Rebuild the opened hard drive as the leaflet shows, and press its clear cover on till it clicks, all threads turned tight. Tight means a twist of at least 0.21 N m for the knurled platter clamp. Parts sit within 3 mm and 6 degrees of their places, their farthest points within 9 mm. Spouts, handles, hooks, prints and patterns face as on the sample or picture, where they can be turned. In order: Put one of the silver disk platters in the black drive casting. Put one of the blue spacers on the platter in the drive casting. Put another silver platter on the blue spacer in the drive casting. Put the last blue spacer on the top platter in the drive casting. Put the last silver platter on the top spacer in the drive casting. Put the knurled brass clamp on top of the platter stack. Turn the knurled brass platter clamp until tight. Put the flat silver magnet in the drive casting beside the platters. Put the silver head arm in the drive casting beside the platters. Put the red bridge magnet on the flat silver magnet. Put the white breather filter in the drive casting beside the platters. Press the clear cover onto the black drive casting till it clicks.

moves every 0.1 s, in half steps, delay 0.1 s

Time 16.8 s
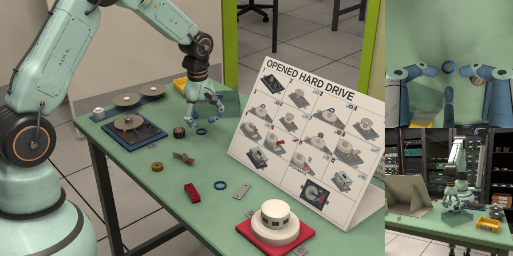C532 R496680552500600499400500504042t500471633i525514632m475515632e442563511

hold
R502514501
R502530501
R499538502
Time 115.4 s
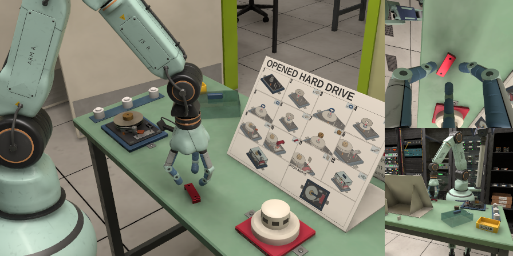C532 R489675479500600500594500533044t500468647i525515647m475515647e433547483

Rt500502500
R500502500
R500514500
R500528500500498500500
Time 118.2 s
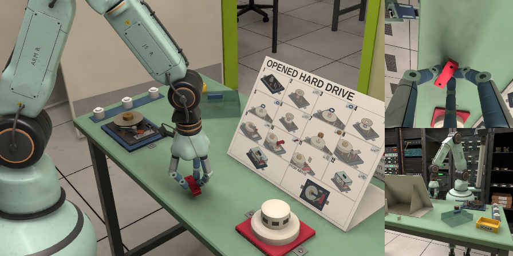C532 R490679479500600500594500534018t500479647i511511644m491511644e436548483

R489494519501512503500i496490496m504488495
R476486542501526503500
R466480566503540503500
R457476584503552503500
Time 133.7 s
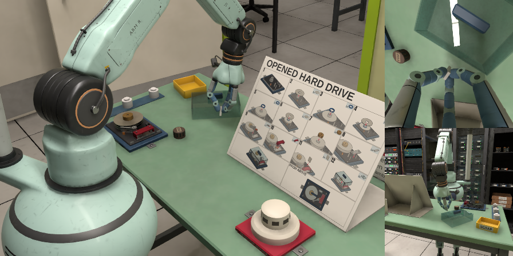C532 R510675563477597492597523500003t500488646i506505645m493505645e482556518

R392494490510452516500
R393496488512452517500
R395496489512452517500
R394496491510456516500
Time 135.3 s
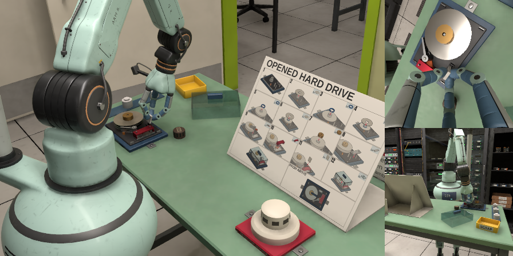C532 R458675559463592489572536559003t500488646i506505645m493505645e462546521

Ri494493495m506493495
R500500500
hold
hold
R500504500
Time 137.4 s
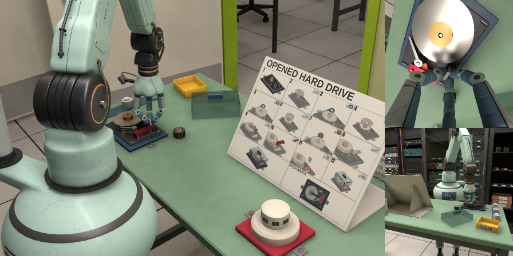C532 R457678558492600495580509559003t500488646i506505644m494505645e452541519

R500510500497502501500
R500510500
R500510500
R500510500
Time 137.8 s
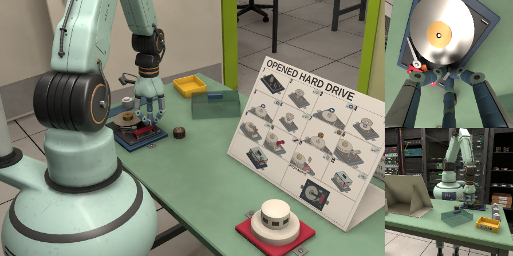C532 R457679558492599494581511558003t500488646i506505644m494505645e452542521

hold
R500508500
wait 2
R498504499t500507497i495496497m505496497
R500502500t500502498i501499499m500499499
R500502500t500497500i507502501m493502501
Rt500495501i509503502m491503502
Rt500495501i509503503m491504503
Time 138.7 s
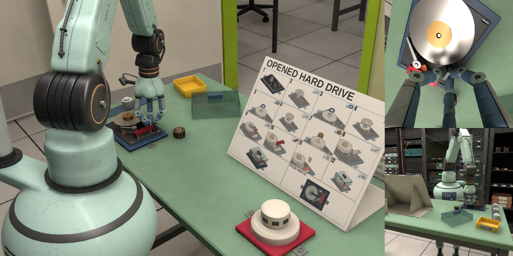C532 R457679558492599494581511558005t500487646i507506644m493506644e452542521

R500498500i509504503m491504503
R500490500t500499500m492504503
R500480500
R500468500i500500501m500499500
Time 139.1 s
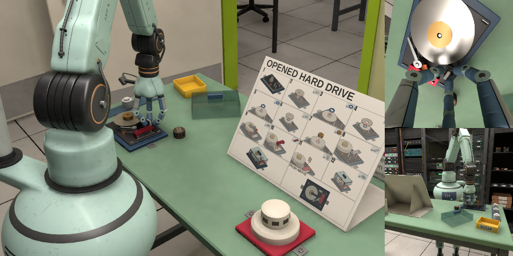C532 R457678558492599494581511558021t500482647i516509647m484509647e452541520

R500464500i498499500m502499499
R500476500m503499499
Ri498499499
hold
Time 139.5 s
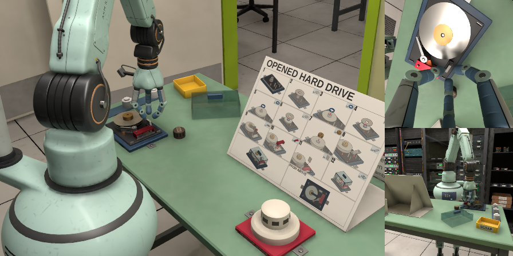C532 R457672558492599494581510558021t500482647i516509647m484509647e451537516

hold
R517496510510490498500t500494500i505503500m495503500
R535492520521480492500
R546490524534472483500
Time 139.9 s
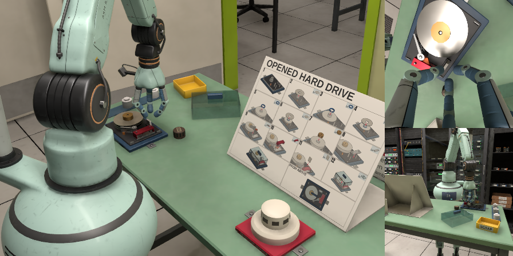C532 R460672560493600498578506563024t500479647i517510647m483510646e451537516

R551492523544468476500
R555490525547468469500
R554490527546470466500
R554490531535470468500
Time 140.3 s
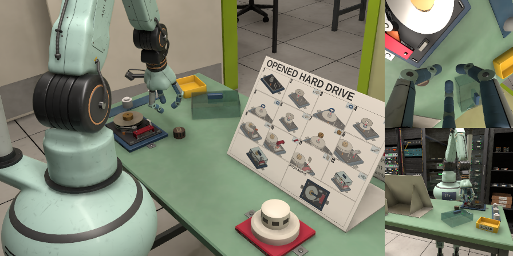C532 R471670566509595529559471575031t500476647i520512647m480512647e453533510

R558490531520470472500
R558490531501470478500
R557490533483470488500
R558490536468470498500
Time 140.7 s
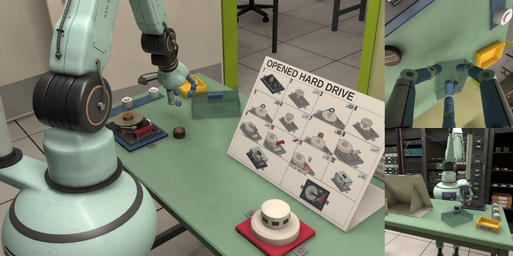C532 R483667574517590541534456583031t500476647i521512647m480512647e456534510

R558490537457470507500
R559488538453468511500
R560490537456466510500
R558492536465470510500
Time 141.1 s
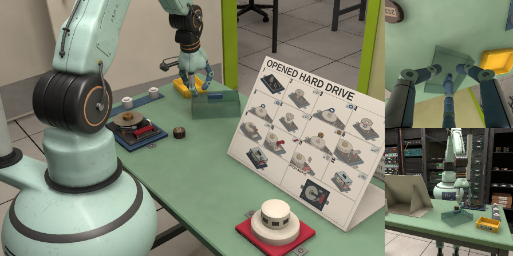C532 R496665581505599514514485598031t500476647i521512647m480512647e463541515

R555494534477476507500
R543500526489486504500
R527506517
R512506508
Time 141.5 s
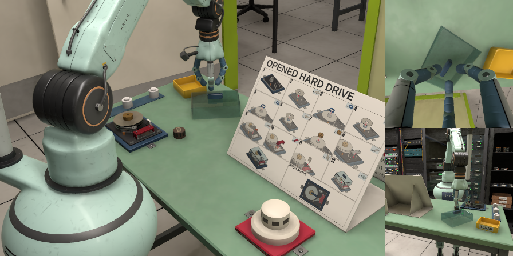C532 R506664587499600499500501600031t500476647i521512647m480512647e470553524

hold
hold
hold
hold
R504514500501502498500
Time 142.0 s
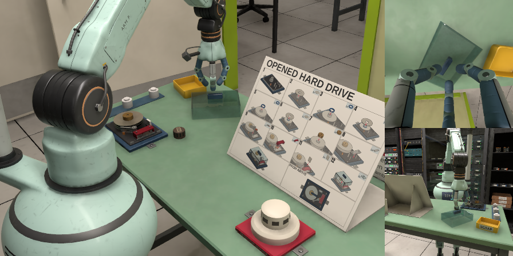C532 R507665587500600500500500600031t500476647i521512647m480512647e471555524

R510528498
R508538497500502500500
R505536498
R503528499
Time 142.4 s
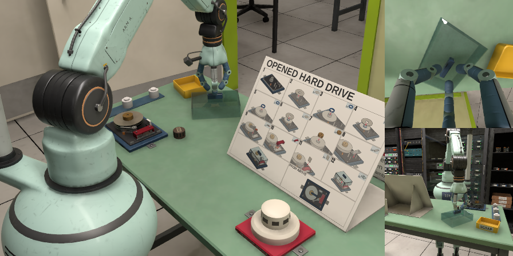C532 R508670587500600500501500600031t500476647i521512647m480512647e472557526

R500518500
hold
hold
hold
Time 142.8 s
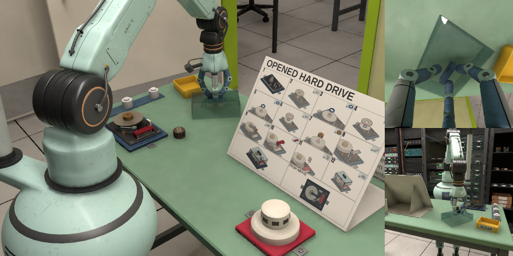C532 R509674587500600500501500600031t500476647i521512647m480512647e473560527

R500500500t500512500i489494500m510494500
hold
Rt500507500i494497500m506496500
Rt500503498i495496497m505497497
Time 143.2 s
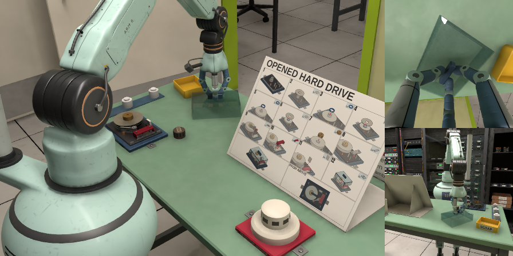C532 R509674587500600500501500600017t500484648i514509648m486509647e473560527

Rt500508494i489493492m510493493
Rt500513492i485490489m514491490
R500496500i488491491m511492492
R500488500t500513494i491491494m509492494
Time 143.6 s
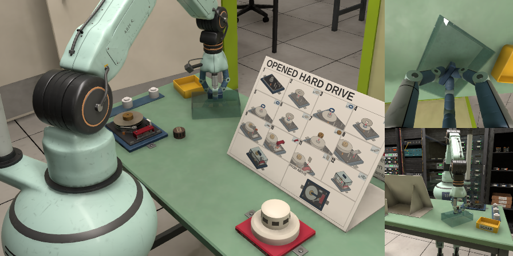C532 R509674587500600500501500600009t500485646i508507644m491507644e473560527

R500478500t500513494i493491496m507491496
R500472500t500512495i490491494m510492494
R500474500
hold
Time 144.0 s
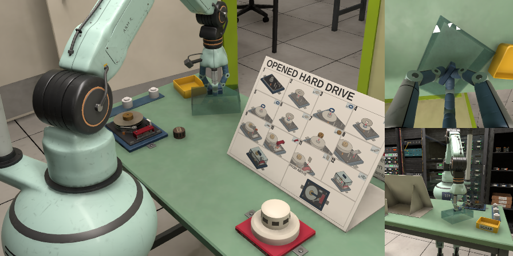C532 R509669587500600500501500600008t500484646i508507644m493507644e473558526

hold
hold
hold
R482490492500508500500
R462480482499518502500
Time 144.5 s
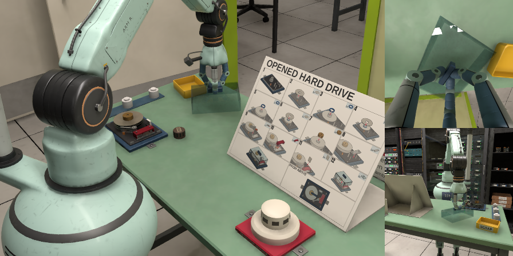C532 R509669587500600500501500600008t500484646i507507644m493507644e472557525

R443470476499526502500
R430464470499532502500
R425462468497534503500
R424464465496534505500
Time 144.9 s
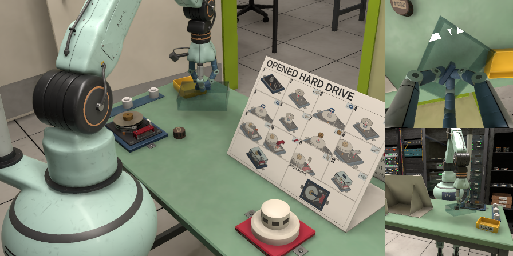C532 R497663582499600500519500598008t500484646i507507644m493507643e466548521

R422470464497536503500
R419476465497536503500
R417486464497534503500
R418494462497534503500
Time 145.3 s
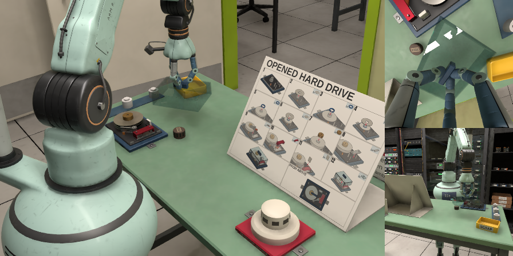C532 R480657574497600498544503590008t500484646i507507644m493507643e457538514

R418498462497536503500
R417498464496536505500
R416498463496534505500
R418502462497534503500
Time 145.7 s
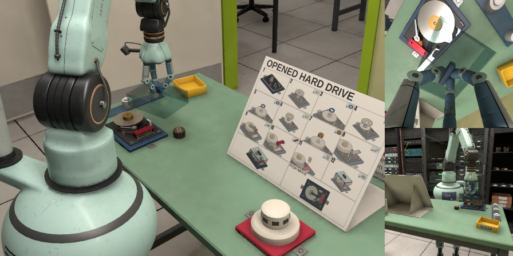C532 R462656566495600497566505575008t500484646i507507644m493507643e449532509

R425516466497528503500
R439532474497520503500
R465538484499510502500
R487532494m507492494
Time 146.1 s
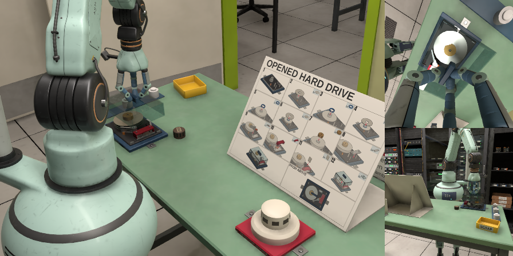C532 R446660559493600496580508559008t500484646i507507644m493507643e443530508

R498518499
R500506500
hold
hold
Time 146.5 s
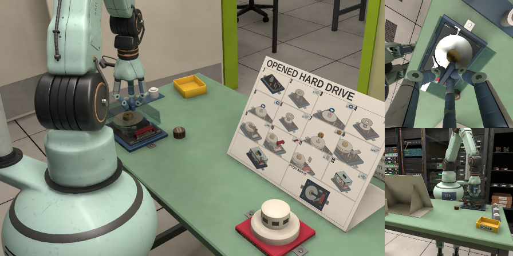C532 R444664559493600497581508558008t500484646i507507644m493507643e443532510

hold
R500502500
R500510500
R500516500
R500518500
R500518500
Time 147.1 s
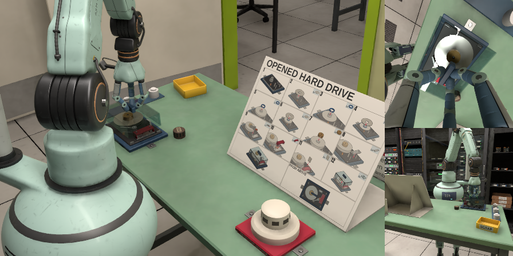C532 R444666559493600497581508558008t500484646i507507644m493507643e443533512

R500512500
R500508500
R500506500
R500506500
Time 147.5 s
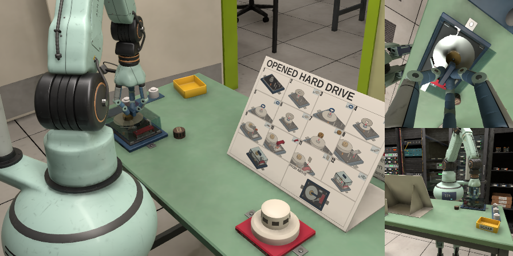C532 R444669559493600497581508558008t500484646i507507644m493507643e444534514

hold
hold
hold
R501504498t500519490i485487488m513488490
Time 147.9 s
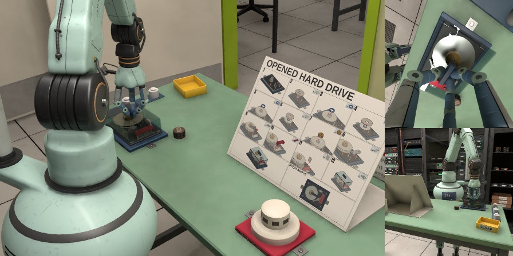C532 R444670559493600497581508559007t500484646i507507644m493507643e444535514

R500508500499500497500t500520489i482487486m517487487
R500512500t500521488i481486485m518487486
R500516500
R500520500
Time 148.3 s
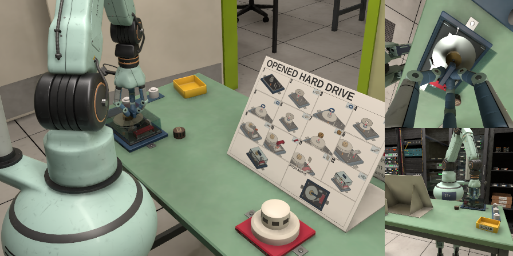C532 R444670559494600496581507559006t500485646i506507643m494507643e444535515

R500524500
R500528500
R502528501
R502530501
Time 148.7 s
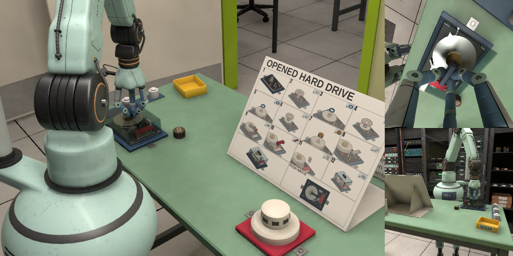C532 R444671559493600496581508558006t500485645i506508643m495508643e444535515

hold
hold
R500524500
R500518500
R502512501
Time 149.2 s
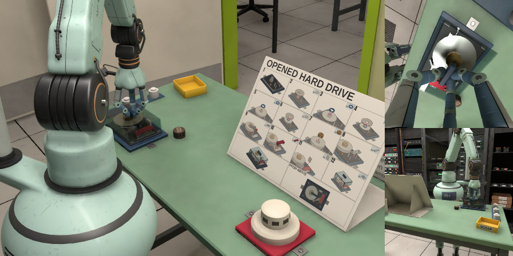C532 R444671559493600496581508558006t500485645i506508643m495508643e444535515

R502506501
R500500500
R500496500
hold
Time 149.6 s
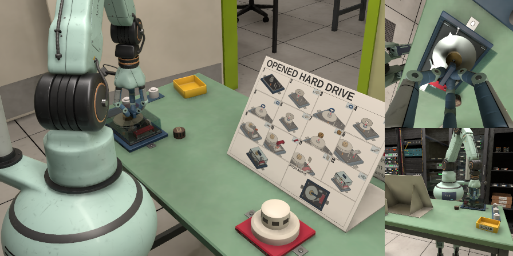C532 R444671559493600496581508558006t500485645i506507643m495507643e444535515

R500496500
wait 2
Rt500511495i491492494m509493494
Rt500500499i499500500m501500500
Rt500498500i502501500m498501500
Rt500496500i503502500m497502500
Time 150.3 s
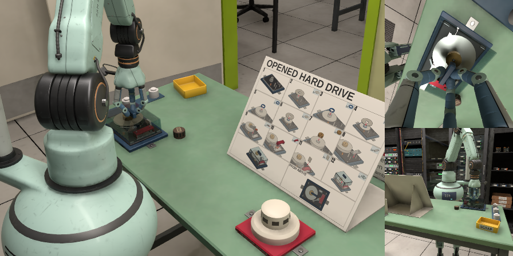C532 R444670559494600496581507558009t500484646i507508644m494508644e443535515

R500500500t500494500i508503501m493503501
Rt500493500i509503502m491503502
Rt500497500i509502502m491502502
Ri506501502m493501502
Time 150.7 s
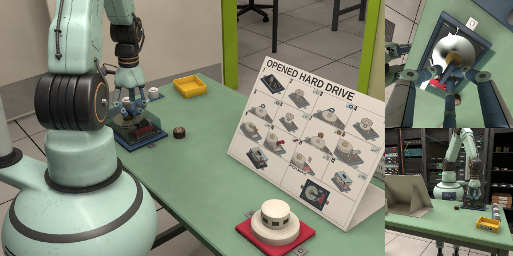C532 R444670559494600496581507558023t500477646i514511645m487511645e443535515

R500492500i505500501m495500501
R500478500t500500501i505501501m496500501
R500458500i503500501
R500434500i501500500
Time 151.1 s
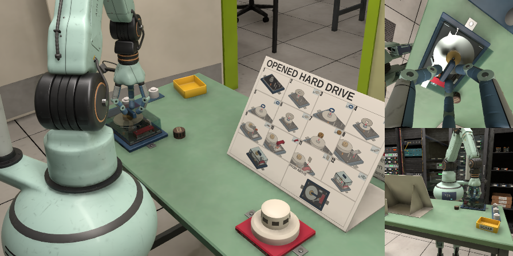C532 R444667559494600496581507558029t500477646i520511647m481511646e443534513

R500430500
R500446500
R500466500
hold
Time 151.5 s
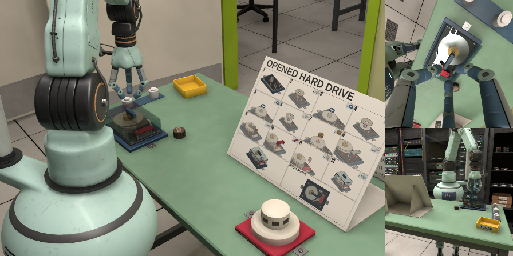C532 R444654559494600497581507558030t500477647i520511647m480511646e442527504

hold
hold
hold
hold
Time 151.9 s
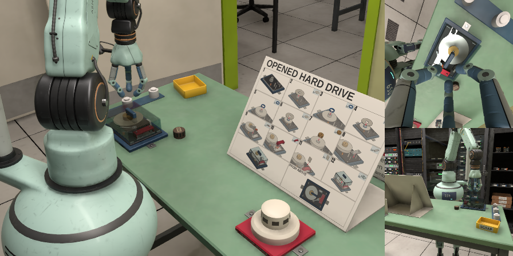C532 R444653559494600496581507558030t500477647i520511647m480511646e442527503

hold
hold
hold
hold
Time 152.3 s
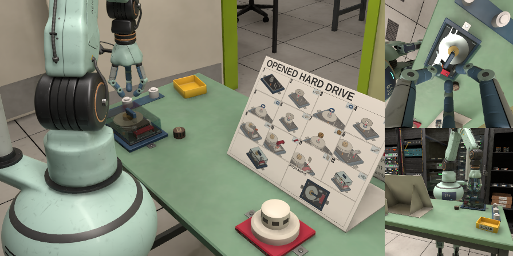C532 R444653559494600496581507558030t500477647i520511647m480511646e442527503

done
